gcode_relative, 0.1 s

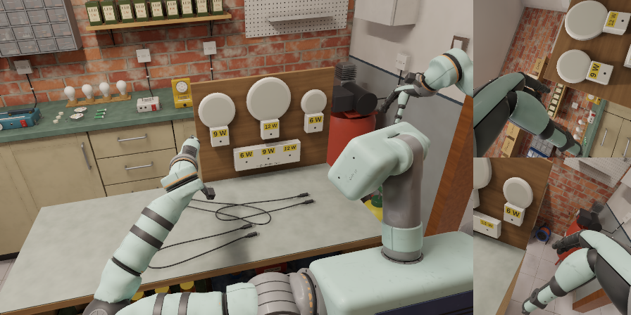R 526 -242 279, 8 37 -93, 98 -21 0, 81, tips 13 -10 103, 18 89 104, 3 90 105. L 535 347 247, 81 18 -56, -58 42 -70, 61, tips 13 11 103, 13 -89 104, 5 -37 63. Base. Camera -265 355 677, 85 -15 -50, -21 -98 -6

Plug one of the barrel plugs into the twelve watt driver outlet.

T1 G91 G1 X0.3 Y-0.1 Z-0.2
T2 G91 G1 X6.9 Y-14.2 Z17.1 A8.0 B-7.5 C-2.3 S60.6
